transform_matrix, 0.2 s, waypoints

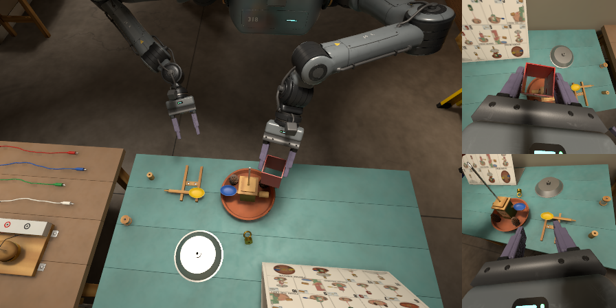R 453 -275 199, 77 28 -57, 34 -94 0, 56. L 628 12 328, 67 -17 -72, -26 -97 -1, 59. Base. Camera 953 -59 995, -47 -7 -88, -9 100 -3
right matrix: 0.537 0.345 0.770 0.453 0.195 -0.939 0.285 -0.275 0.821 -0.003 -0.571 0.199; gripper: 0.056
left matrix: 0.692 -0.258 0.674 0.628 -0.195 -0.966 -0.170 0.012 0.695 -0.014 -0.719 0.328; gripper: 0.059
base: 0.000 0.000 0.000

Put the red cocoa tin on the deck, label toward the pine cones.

right matrix: 0.536 0.348 0.769 0.453 0.197 -0.937 0.287 -0.276 0.821 -0.002 -0.571 0.200
left matrix: 0.691 -0.112 0.714 0.602 -0.086 -0.994 -0.073 -0.030 0.717 -0.011 -0.697 0.338; gripper: 0.055
